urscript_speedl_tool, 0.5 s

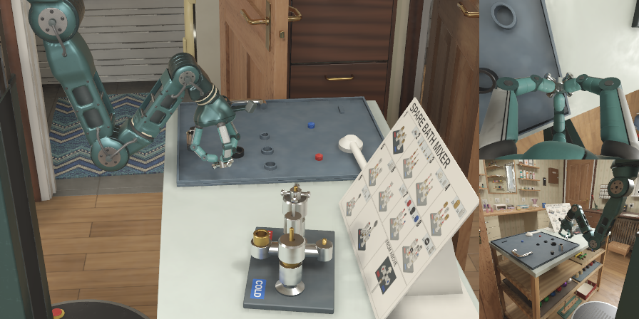R -48 900 1624, 16 94 -29, -63 -13 -76, 18, tips 0 -17 136, 15 8 136, -15 9 137. Base. Camera 956, 0 48 88, 100 1 0

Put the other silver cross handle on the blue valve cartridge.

speedl(in_tool([0.165, 0.019, 0.031, -0.20, 0.60, -0.71]), a=5)
rq_move(250)
set_thumb([0.000, 0.000, 0.000])
set_index([0.000, 0.000, 0.000])
set_middle([0.000, 0.000, 0.000])
set_base([0.000, 0.000, 0.000])
